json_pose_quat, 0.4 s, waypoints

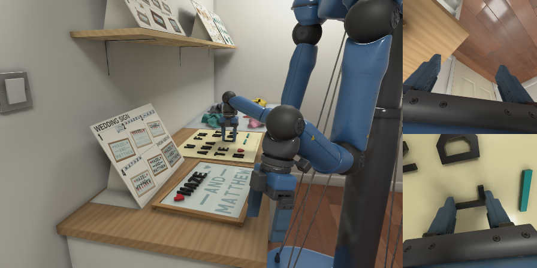R 370 -452 24, 0 0 -100, -96 28 0, 49. L 374 435 108, 17 12 -98, -30 95 6, 94. Base. Camera 501 944 463, 1 -96 -28, -100 -1 -2
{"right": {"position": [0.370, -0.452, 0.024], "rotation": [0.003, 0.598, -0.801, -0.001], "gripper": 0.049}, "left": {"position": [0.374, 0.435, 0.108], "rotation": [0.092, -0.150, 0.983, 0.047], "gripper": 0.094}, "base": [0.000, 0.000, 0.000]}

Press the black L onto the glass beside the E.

{"right": {"position": [0.369, -0.453, 0.024], "rotation": [0.002, 0.594, -0.804, 0.001], "gripper": 0.039}, "base": [0.000, -0.001, -0.001]}
